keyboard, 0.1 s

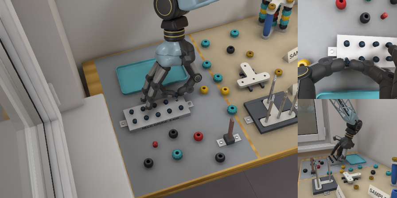R 15 899 723, -1 89 -46, -96 -14 -25, 7, tips 0 -17 158, 30 94 176, 0 13 161, -30 95 176. Base. Camera 1715, -6 78 62, 100 8 0

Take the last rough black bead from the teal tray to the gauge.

> f2 x7
